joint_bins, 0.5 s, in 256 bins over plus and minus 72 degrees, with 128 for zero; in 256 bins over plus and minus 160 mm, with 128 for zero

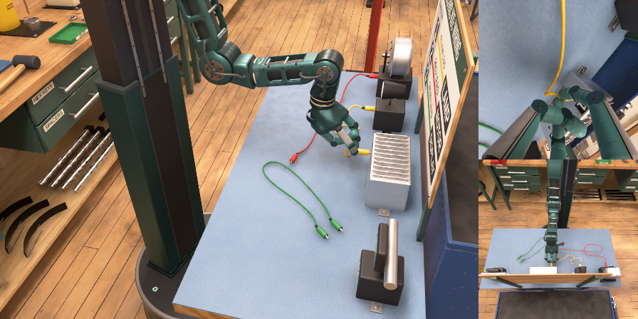R joints -13 8 93 -1 -106 -3, 493 101 52, 56 16 -82, 78 23 58, 17, tips 0 29 103, 9 5 148, -9 5 149. Torso joints 821. Base. Camera 772 -784 779, -45 63 -64, 84 54 -6

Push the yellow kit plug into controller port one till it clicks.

128 135 118 128 131 127 3 128 128 128 128 128 128 128 128 128 128 128 128 128
